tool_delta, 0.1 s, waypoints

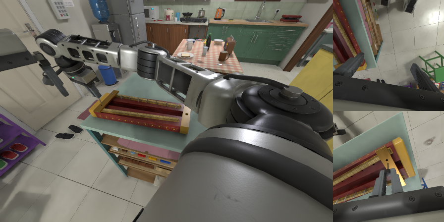R -310 295 407, 7 98 16, -89 -1 45, 12. L -287 154 180, 0 100 0, -63 0 -77, 110. Base. Head -51 44. Camera 428, 0 70 71, 100 0 0

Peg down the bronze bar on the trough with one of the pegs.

R508499519500500500488 L499499500 B500500500 E503499
